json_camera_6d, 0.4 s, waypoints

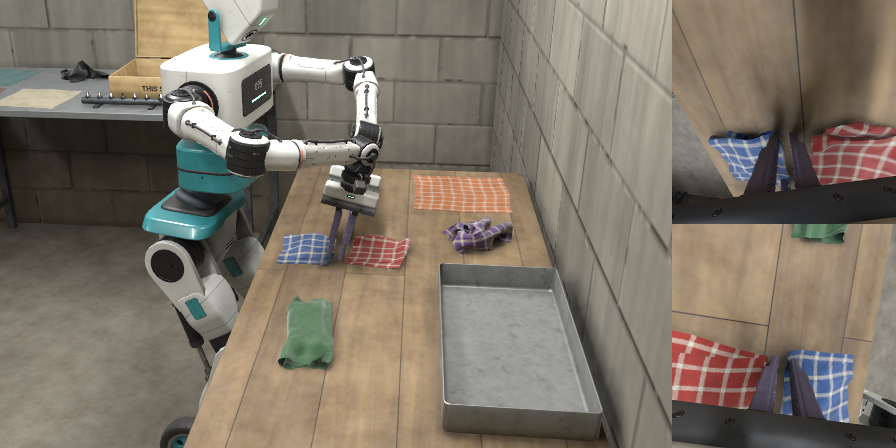R -1 70 1929, -24 92 31, -97 -25 -1, 18. L 10 25 2029, -26 96 10, 97 26 1, 18. Base. Camera 876, 0 -91 -41
{"right": {"position": [-0.001, 0.070, 1.929], "rotation": [-0.070, 0.298, -0.952, -0.967, -0.254, -0.008], "gripper": 0.018}, "left": {"position": [0.010, 0.025, 2.029], "rotation": [0.018, -0.096, 0.995, 0.966, 0.257, 0.007], "gripper": 0.018}, "base": [0.000, 0.000, 0.000]}

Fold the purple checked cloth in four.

{"right": {"position": [0.003, 0.070, 1.928], "rotation": [-0.075, 0.295, -0.952, -0.973, -0.230, 0.005], "gripper": 0.018}, "left": {"position": [0.013, 0.026, 2.029], "rotation": [0.028, -0.094, 0.995, 0.972, 0.236, -0.005], "gripper": 0.018}, "base": [0.000, 0.000, 0.000]}
